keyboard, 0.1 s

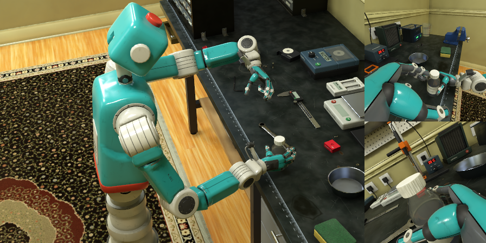R 204 1108 1385, 31 11 94, 95 -3 -31, 63, tips 10 -8 81, 14 69 82, 3 70 83, -8 70 80, -19 69 68. L 145 980 1481, -39 60 -70, -88 0 48, 49, tips 10 -1 82, 15 -61 83, 4 -60 83, -6 -26 44, -14 -25 39. Camera 1165, -4 58 81, 100 7 0

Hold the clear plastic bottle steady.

R> d1 w1
